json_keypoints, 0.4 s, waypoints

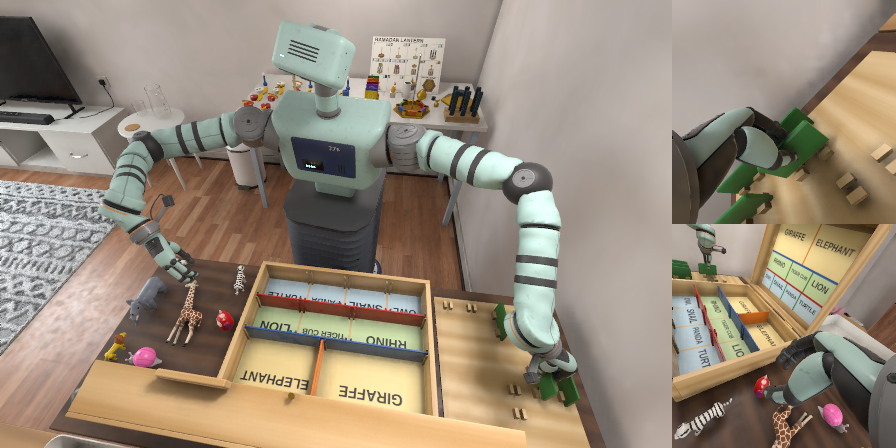R 515 -218 200, -27 34 -90, 77 63 0, 34, tips 13 16 104, 20 62 105, 6 63 105. L 482 635 69, 0 3 -100, 14 -99 -3, 1, tips 13 -32 105, 20 -46 106, 5 -46 105. Base. Camera 854 257 818, -67 -20 -71, -28 96 -1
{"right": {"points": [548.0, -258.7, 308.5, 494.3, -235.1, 200.4, 535.8, -200.9, 200.6], "thumb": [12.9, 16.2, 104.3], "index": [20.5, 62.3, 105.2], "middle": [5.7, 62.8, 105.4]}, "left": {"points": [481.9, 631.9, 189.3, 483.2, 624.4, 69.1, 480.2, 645.6, 69.6], "thumb": [12.7, -32.2, 104.5], "index": [20.3, -46.1, 105.6], "middle": [5.2, -46.3, 105.1]}, "base": [0.0, 0.0, 0.000]}

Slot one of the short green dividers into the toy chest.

{"right": {"points": [547.5, -258.9, 308.6, 493.8, -235.3, 200.5, 535.6, -201.0, 200.7], "thumb": [13.0, 16.3, 104.3], "index": [20.5, 61.6, 105.2], "middle": [5.7, 62.0, 105.4]}, "left": {"points": [482.2, 609.8, 262.7, 483.2, 602.9, 142.5, 480.4, 622.7, 143.0], "thumb": [14.4, -44.5, 100.4], "index": [19.1, -39.5, 103.4], "middle": [4.8, -41.0, 102.4]}, "base": [-0.1, 0.0, 0.000]}
